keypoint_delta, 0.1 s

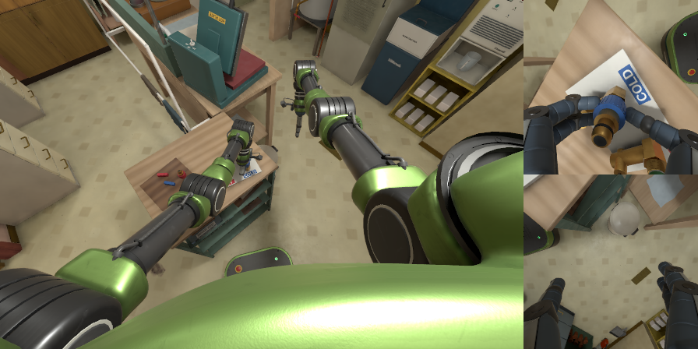R 163 753 649, -1 100 10, -3 -10 99, 126, tips 0 -75 146, 12 74 147, -12 74 147. L -76 865 477, 5 98 21, -22 21 -95, 28, tips 0 24 128, 12 -21 130, -12 -20 130. Base. Camera 919, 0 90 44, 100 0 0

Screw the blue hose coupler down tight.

R500500500 L488500507512497507539504459t500490496i500508496m500508497 B500500500
